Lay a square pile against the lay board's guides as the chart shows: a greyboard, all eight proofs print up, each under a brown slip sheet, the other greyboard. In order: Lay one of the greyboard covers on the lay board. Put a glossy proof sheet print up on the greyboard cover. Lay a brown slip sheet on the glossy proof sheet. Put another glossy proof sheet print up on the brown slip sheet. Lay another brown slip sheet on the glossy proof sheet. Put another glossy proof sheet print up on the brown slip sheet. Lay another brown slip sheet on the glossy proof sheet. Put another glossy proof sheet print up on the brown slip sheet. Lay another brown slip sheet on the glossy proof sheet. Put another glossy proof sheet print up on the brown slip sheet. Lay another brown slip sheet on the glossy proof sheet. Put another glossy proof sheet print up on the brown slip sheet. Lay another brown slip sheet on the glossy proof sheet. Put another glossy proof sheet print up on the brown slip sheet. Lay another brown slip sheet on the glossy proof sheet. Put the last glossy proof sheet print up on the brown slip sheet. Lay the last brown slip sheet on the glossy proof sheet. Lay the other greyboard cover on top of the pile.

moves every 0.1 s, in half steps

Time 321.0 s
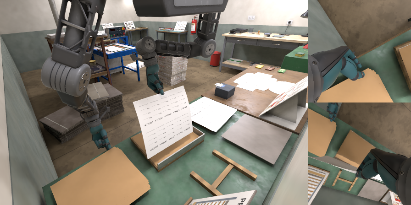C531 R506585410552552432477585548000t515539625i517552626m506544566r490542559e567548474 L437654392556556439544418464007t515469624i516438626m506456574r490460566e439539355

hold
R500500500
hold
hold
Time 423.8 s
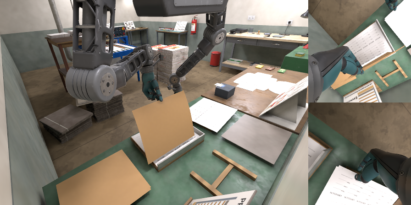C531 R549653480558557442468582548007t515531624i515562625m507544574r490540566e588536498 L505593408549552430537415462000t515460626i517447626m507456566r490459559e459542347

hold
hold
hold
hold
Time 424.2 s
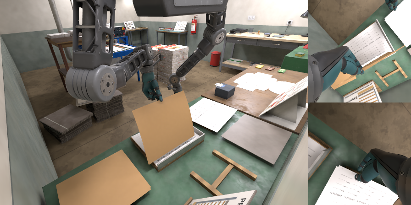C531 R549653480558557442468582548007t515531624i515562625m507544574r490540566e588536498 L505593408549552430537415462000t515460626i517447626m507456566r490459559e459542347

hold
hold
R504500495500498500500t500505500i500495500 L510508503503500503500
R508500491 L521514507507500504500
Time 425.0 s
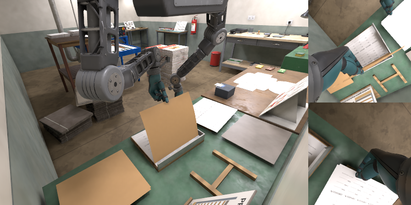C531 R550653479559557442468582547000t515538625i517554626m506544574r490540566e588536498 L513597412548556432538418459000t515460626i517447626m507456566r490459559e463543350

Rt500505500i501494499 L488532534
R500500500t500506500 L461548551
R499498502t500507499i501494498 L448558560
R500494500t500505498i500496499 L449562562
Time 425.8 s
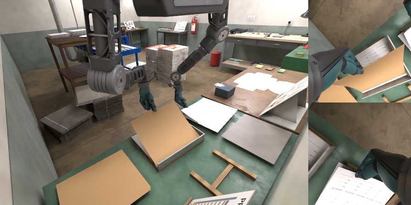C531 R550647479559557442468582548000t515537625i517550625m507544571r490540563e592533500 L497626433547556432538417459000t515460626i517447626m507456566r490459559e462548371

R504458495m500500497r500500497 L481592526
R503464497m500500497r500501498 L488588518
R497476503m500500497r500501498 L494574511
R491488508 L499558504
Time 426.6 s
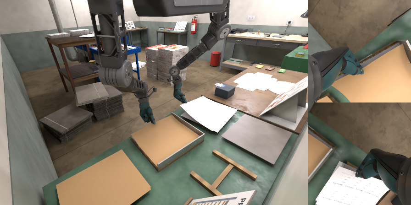C531 R548640481559557442468582548000t515539626i517552626m507544566r490542559e595530503 L495649436548556432539418459000t515460626i517447626m507456566r490459559e466549386

hold
hold
hold
R498514499 L501498498
R496530502t500506498i500495499m500500502r500499502 L501496498t500494498i500507498m500500502r500500501
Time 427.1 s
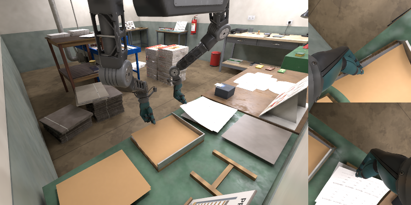C531 R548642481559557442468582547000t515539626i517552626m507544566r490542559e594531502 L495649436548556433539418459000t515460626i517447626m507456566r490459559e466549385

R496552505t500499499i499504500m500500505r500499505 L500496500t500501499i499499499m500500505r500501505
R501566514t500494499i498512501m500500507r500499506 L497496503t500506499i499493500m499500506r500501506
R523552532t500494499i498514501r500499505 L495498506t500507498i499493499m499500506r500501505
R546526551m500500503 L491500514t500506499i499494499
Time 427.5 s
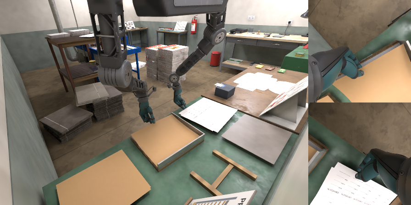C531 R550653485559556442468582547004t515534624i515561627m507544573r490540566e588535499 L494649436548556432539418459001t515465624i516441625m506456574r490460565e465549385

R565508559502502501500i500503498e524480518 L489500522i500497500
R564502548500504500500i500499499e529478519 L486498527i500499500
R549500532500504500500 L482498524
R533500520500504500500 L485500521
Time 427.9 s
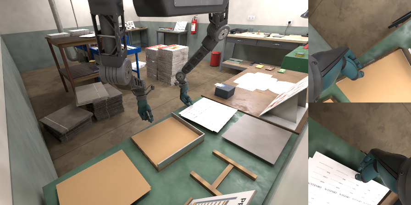C531 R562653495557556441469582548005t515532624i515562626m507544574r490540566e593532502 L491648442548556432539418459004t515467624i516440625m506456574r490460566e465549390

R516500508 L489500514
R507500504 L492500509
L496500505
hold
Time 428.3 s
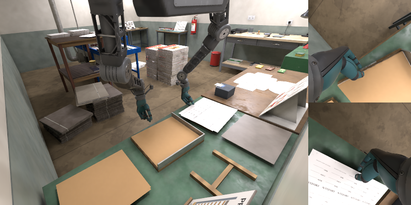C531 R564653495557556440469582548005t515532624i515562626m507544574r490540566e594531503 L490649443548556432539418459004t515467624i516440625m506456574r490460566e464548393

hold
hold
R504500498500502500500t500505500i501493500 L483500499t500502500i499497500
R507500498 L464500496
R506500499t500505500i501492499 L441500490
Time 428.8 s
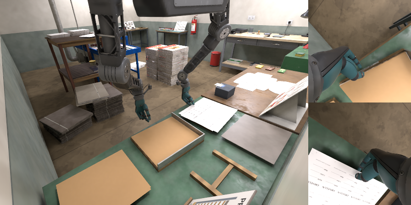C531 R565653495557556440470582548000t515536624i516557626m507544574r490540566e595531503 L486649443548556432539418459006t515468624i515439625m506456575r490460566e462548392

Rt500505500i501494499 L426500480e457496480
Rt500505500i501494499 L414500463500498500500
Rt500506500 L412502443
R501488498t500508499i501494498 L431506420
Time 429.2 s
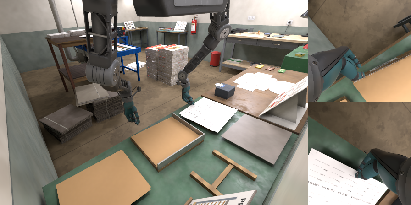C531 R565653495557556440470582548000t515538626i516554626m507544574r490540566e596530503 L467649433548557433540418459007t515469624i515438625m506456575r490460566e451547380

R503472497t501507498 L451510405
R505454497t500510496i501491497m500500497r500501498 L466516397500498500500
R505438494r500500497 L473518395
R510420490m500500497r500500497 L472516396
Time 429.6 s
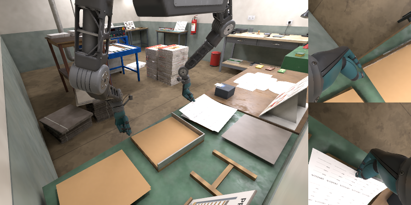C531 R565644495556557440470582549000t515539625i516552626m507544572r490541564e602525505 L460651414549557433540418459007t515469624i515438625m506456575r490460566e449545367

R517406483m500500497r500500497 L465514398
R525402476497500497500m500500497r500500497 L450512404
R531404469495500496500m500500497 L438510415
R535406461494500495500m500500497r500501498 L432506428
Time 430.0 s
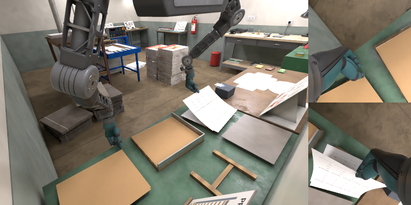C531 R570623490557556440470583548000t515538625i517552626m507544568r490540561e614510510 L450654393549556433540418459007t515469624i515438625m506456575r490460566e444541354

R538408457492502494500 L440504440e469478475
R541414451492502494500 L455502457
R542418446492500494500r500501499 L469502475
R541418443494500495500 L487502487
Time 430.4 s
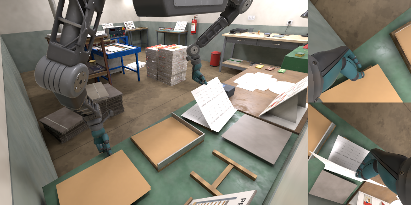C531 R580602478559550437474586544000t515538625i516552626m507544566r490542559e623491512 L439654383549556433540418460007t515469624i515438625m506456575r490460566e439537350

R537420440494500495500 L495500493
R517428436495502496500
R492438431497504497500
R465452427498506499500t501510497
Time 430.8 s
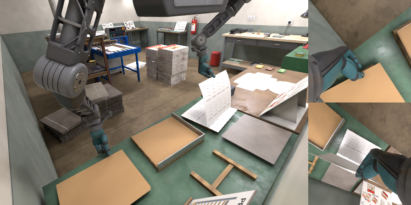C531 R582589466559548435476587543000t515538625i516552626m507544566r490542559e625485513 L439654382549556433540418460007t515469624i515438625m506456575r490460566e439537349

R447464423498506499500
R430480424499506502500
R422492428500504500500e466602482
R418498430500504500500e455612473
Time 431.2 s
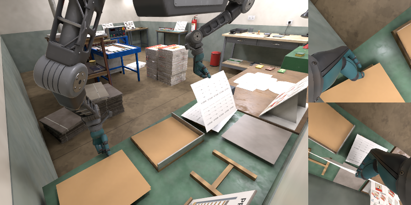C531 R569584449556548433478587544000t515538625i516552626m507544566r490542559e621500509 L439654382549556433540418460007t515469624i515438625m506456575r490460566e439537349

R417500431e448610465
R418500433500502500500
R416500436500502500500
R412500437502504501500
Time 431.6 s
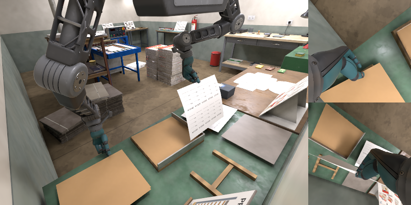C531 R551584434555549432478587545000t515538625i516552626m507544566r490542559e609523500 L439654382549556433540418460007t515469624i515438625m506456575r490460566e439537350

R412500437
R411502442502502501500
R410502446
R407502449502502504500
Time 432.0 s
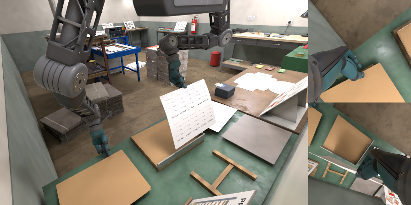C531 R531584421553550432479586546000t515538625i516552626m507544566r490542559e590540489 L439654382548556433540418460007t515469624i515438625m506456575r490460566e439537350

R404502452e405542455
R411502457503500503500e408532461
R419502467e418520464 L500500500501498498500
R441500477
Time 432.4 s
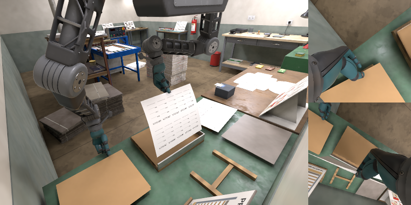C531 R512585412552552432477585548000t515538625i516552626m507544566r490542559e571547479 L439654382549556433540418459007t515469624i515438625m506456575r490460566e439537349

R462500487 L502500501500500500500
R481502495
R491502498502502501500
hold
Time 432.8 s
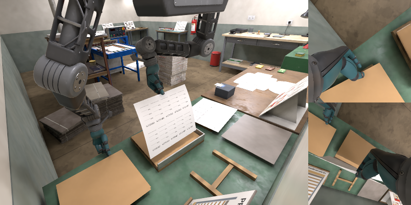C531 R506585410552552432477585548000t515538625i516552626m507544566r490542559e566548477 L439654382549556433540418459007t515469624i515438625m506456575r490460566e439537350

hold
hold
hold
hold
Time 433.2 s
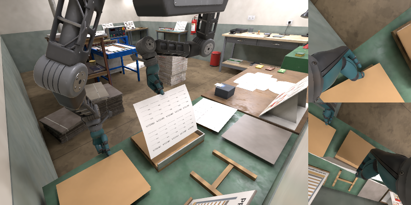C531 R506585410551553432477585548000t515538625i516552626m507544566r490542559e566548477 L439654382549556433540418459007t515469624i515438625m506456575r490460566e439537350

hold
hold
hold
hold
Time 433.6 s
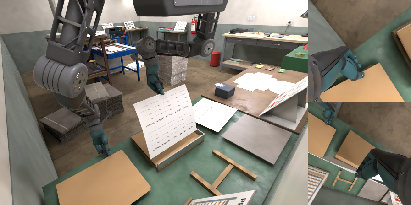C531 R506585410551553432477585548000t515538625i516552626m507544566r490542559e566548477 L439654382549556433540418459007t515469624i515438625m506456575r490460566e439537350

hold
hold
R503514500502500501500 L504500493t500497500i500502500
R507530501503500503500 L506500487t500496500i500503500
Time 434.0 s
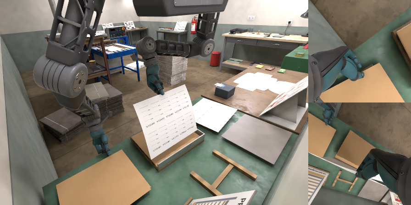C531 R506586410551553433477584549000t515538625i516552626m507544566r490542559e566547477 L440654382549556434540418459006t515468624i515438625m506456575r490460566e439537349

R515542504505500504500 L505500488t500496500
R522544511505500504500 Lt500496500i500503500
R529530516503500503500 Lt500497500i500503500
R530518520 Lt500497500i500503500
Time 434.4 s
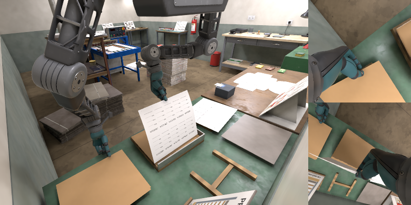C531 R511594412550556434475582551000t515538625i516552626m507544566r490542559e571547479 L440654381549556434540418459000t515463624i516442625m506456574r490460566e439536348

R520516519 L501500498t500497500i500504500
R505522522 Lt500497500
R479534535 L500498500t500496500i500504500
R458548548 L499494502t500496500i500504500
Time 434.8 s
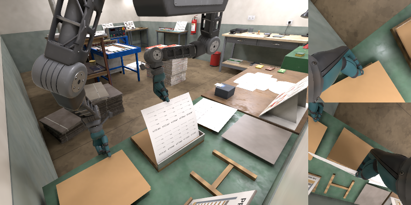C531 R512599418550556434475582551000t515538625i516552626m507544566r490542559e574546482 L440654381549556434540418459000t515461624i516446626m506456574r490460566e439536348

R447558558e462498518 L497484500t500495500i500505500
R447564558e458498517 L498472499t500494500i501506499
R453572554 L500462497t500493499i501507498
R460580545 L504458495t501495499i501504499
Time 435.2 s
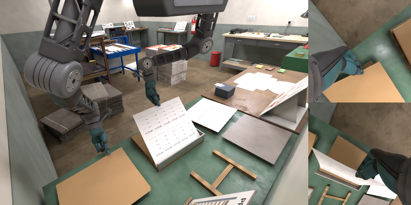C531 R501613430550556434475582551000t515539625i516552626m507544566r490542559e565546484 L440649381549557434540418459000t514460626i516447626m506456574r490460566e438533344

R468590539 L505460494t501491496i501509497m501500498r500500499
R475594531 L503464497m501500497r500500497
R481592523 L497474503m500500497
R486584517 L491486511t501490497m500500497r500500497
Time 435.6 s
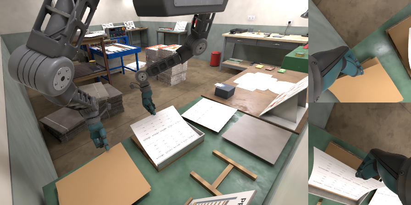C531 R495633437551555434475583550000t515539625i516552626m507544566r490542559e556546481 L440641380549557434540418459000t514461625i516448626m506456572r490460563e436529339

R495572509 L491496514m500500497r500500497
R500558503 L493500512m500500497
R503544500 L495500506m500500497r500499498
R503530500 L497500503
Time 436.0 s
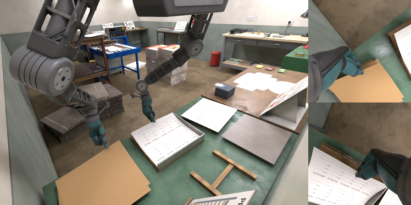C531 R495646438550556434475583551000t515539625i516552626m507544566r490542559e550546476 L439641382549556434540418459000t514461625i516448626m506456568r490460560e435530341

R503516500
R501506498 Lr499499499
R501502498
hold
hold
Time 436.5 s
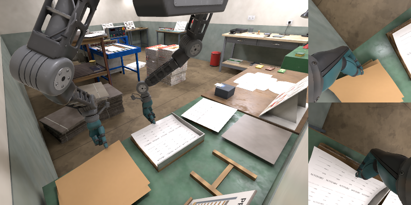C531 R495648438550556434475582551000t515539625i516552626m507544566r490542559e549546475 L439641383549556434540418459000t514461625i516448626m506456567r489458559e435530341

hold
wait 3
R503498497t500508498i501494498m500500501r500499501 L500514500t501492498i501507498r500500501
R501496498t500503498i500500499m500500504r500499503 L497530503t501498498i500501499m500500503r501501503
R502496501t500497499i499506500m500500506r500499505 L495552506t501505499i499494500m500500506r500501505
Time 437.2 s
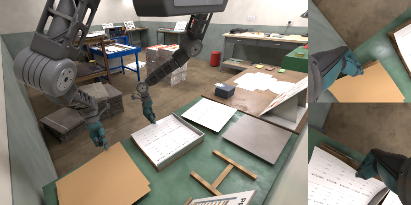C531 R495648438550556434475582551000t515539625i516553626m507544568r490541560e549546475 L439644383549556434540418460000t514461625i516448626m506456567r490459560e436532343

R497496503t500494500i499507500m500500506r500499506 L486566504t501507499i499488501m500500506r500501506
R494498508t500494500i499507500m500500504 L467552483t501507500i498485501m500500504
R490500512 L444526461t500504500i499489500m500500502
R483500517t500499500i500501500 L434508445502498501500t500501500i500498498
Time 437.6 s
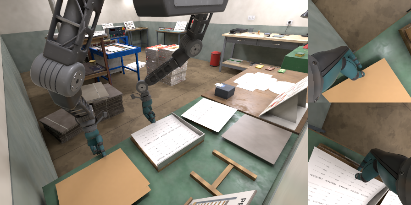C531 R494648439550556434475582551004t515533624i515560625m507544574r490540566e549546475 L432654379549556433539417460007t515468624i515437627m506456574r490460566e437536350

R482500522 L442502444502496501500
R482500524e480492512 L462502455i500502499
R484500523 L477500468500496500500
R489500517 L490500484
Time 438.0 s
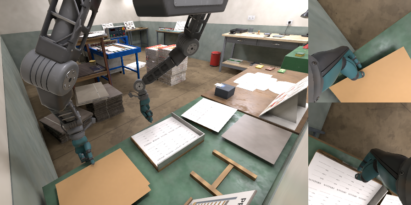C531 R490648444550556434475582551004t515533624i516560626m507544574r490540566e544545477 L423654369551556435541418460006t515468624i516439625m506456574r490460566e434533347

R494500508
R496500505
hold
hold
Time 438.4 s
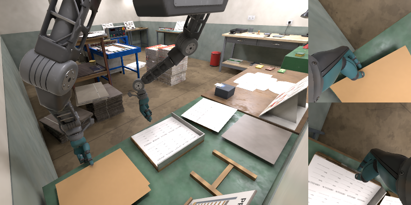C531 R489647446550556434475582551004t515533624i516560626m507544574r490540566e543544477 L422654369551556435541418461005t515468624i516439625m506456574r490460566e434533347

hold
R510500510t500498500i500502500 L501500496t500495500i501504500
R519500521500498500500 L502500494
R536500535500496500500 Lt500495500i500504500
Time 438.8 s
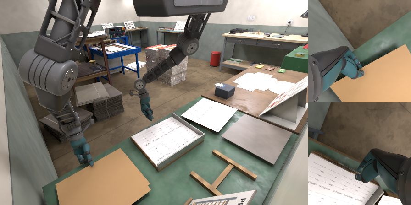C531 R492647448551556435474582551006t515532625i516562626m507544574r490540566e545545479 L422654368551556435541418461000t515464624i516442625m506456574r490460566e434533346

R548500545500494500500 L500500500t500496500i500504500
R563500559500492500500 Lt500496500i500504500
R570502566500490500500 L500498500t500495500i501504500
R575508567500488500500 L501486498t500494500i501505500
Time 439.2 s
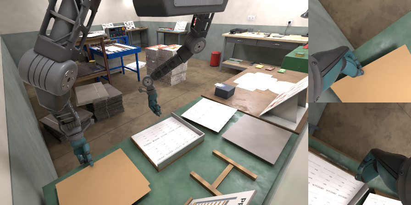C531 R506648462555557438471582549007t515531625i516562626m507544574r490540566e557544487 L422654368551556435541418461000t515462625i516445626m506456574r490460566e434533346

R577516564500486500500e548488537 L503470497t500492499i501506499
R578522559500488500500e543488533 L502450494t500492499i501507498
R582524555500490500500 L504432493t500494499i500505499
R591518531 L508414484t500491497i501509497m500500498r500500498
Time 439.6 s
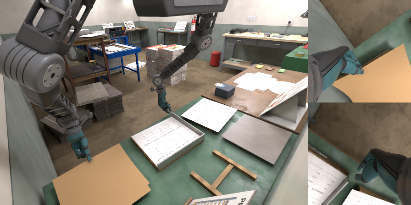C531 R523652474560557443467582547007t515531625i516562626m507544574r490540566e567542493 L423642367551557435541418460000t515459626i516445626m506456574r490460566e432526338

R599508515 L516400477498500499500m500500497r500500497
R599504522 L524396468497500497500i502510497m500500497
R592504542 L530400460494500495500m500500497r500500497
R588502554 L535406451492500494500m500500497r500500497
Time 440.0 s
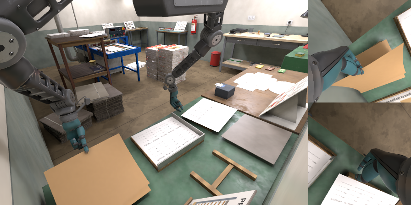C531 R544653481560557443467582547007t515531625i516562626m507544574r490540566e583538497 L429620360551555434540416462000t515460626i517447626m506456570r490459562e425507325

R585502557e546472525 L543412445492500494500m500500497e446388484
R575502554 L552422440492500494500m500500497r500499498
R560502550 L560430440492498494500
R545502537 L567434454494498495500r500499499
